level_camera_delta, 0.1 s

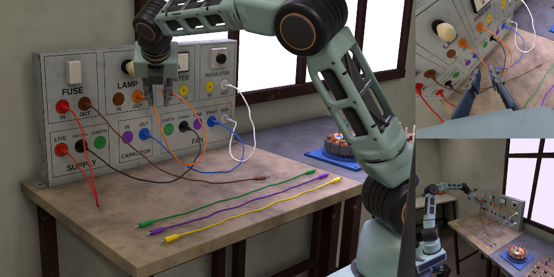R -115 268 1284, -4 71 71, 100 1 5, 25. Base. Camera 504, 1 28 96, 100 -2 0

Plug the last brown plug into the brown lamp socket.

R539515506500519499500
